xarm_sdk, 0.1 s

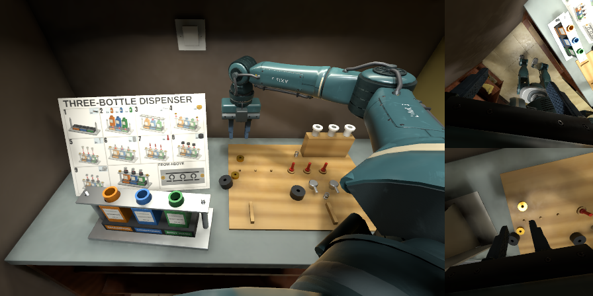R 507 -401 137, 0 0 -100, -56 -83 0, 38. L 331 253 542, 0 0 -100, 0 -100 0, 110. Base. Head -35 41. Camera 98 -49 551, 61 -43 -66, -58 -82 0
right.set_servo_cartesian([506.6, -401.1, 137.5, -179.8, 0.1, -33.9])
right.set_gripper_position(296)
left.set_servo_cartesian([331.0, 252.9, 542.3, 180.0, 0.0, 0.0])
left.set_gripper_position(850)
base.move(0.0, 0.0, 0.0)
head.move(-35.2, 41.3)

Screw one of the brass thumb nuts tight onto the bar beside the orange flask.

right.set_servo_cartesian([508.1, -416.3, 89.7, -180.3, -0.4, -30.0])
left.set_servo_cartesian([331.0, 253.1, 542.1, 180.0, 0.0, 0.0])
base.move(-0.2, -0.1, 0.0)
head.move(-35.0, 41.3)
